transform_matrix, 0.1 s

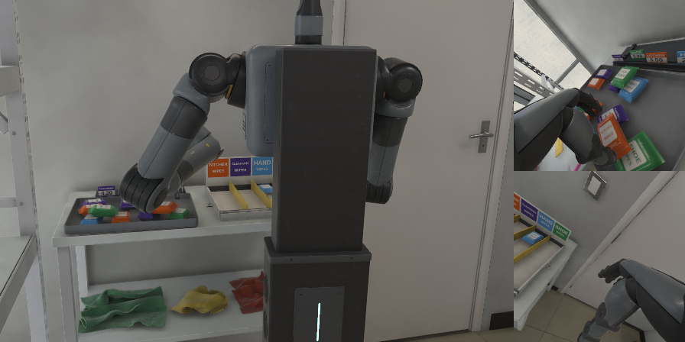R 424 -315 252, 0 0 -100, 100 0 0, 96, tips 17 -13 122, 29 106 123, 6 107 125, -18 107 121. L 369 366 86, 0 0 -100, -22 -98 0, 72, tips 16 -2 123, 28 -91 125, 6 -91 125, -13 -41 66. Base. Camera -1057 233 511, 97 -10 -24, -10 -99 2
right matrix: 0.000 1.000 0.000 0.424 1.000 0.000 0.000 -0.315 0.000 0.000 -1.000 0.252; gripper: 0.096; thumb: 0.017 -0.013 0.122; index: 0.029 0.106 0.123; middle: 0.006 0.107 0.125; ring: -0.018 0.107 0.121
left matrix: 0.975 -0.220 0.003 0.369 -0.220 -0.975 0.003 0.366 0.002 -0.004 -1.000 0.086; gripper: 0.072; thumb: 0.016 -0.002 0.123; index: 0.028 -0.091 0.125; middle: 0.006 -0.091 0.125; ring: -0.013 -0.041 0.066
base: 0.000 0.000 0.000

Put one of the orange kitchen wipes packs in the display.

left matrix: 0.975 -0.220 0.018 0.369 -0.219 -0.975 -0.035 0.364 0.025 0.031 -0.999 0.067; gripper: 0.084; thumb: 0.016 0.003 0.123; index: 0.029 -0.096 0.125; middle: 0.006 -0.097 0.125
